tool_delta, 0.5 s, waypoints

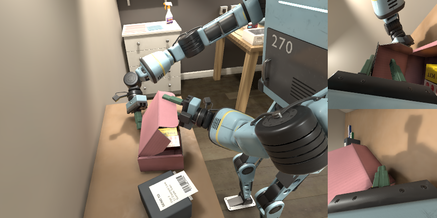R -136 544 615, 14 61 -78, -59 68 43, 0. L -21 413 589, -87 -16 46, -18 98 0, 44. Base. Camera 579, -4 60 80, 100 6 0

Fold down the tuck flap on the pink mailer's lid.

R499499501500500500501 L496521505492500497497 B500500500
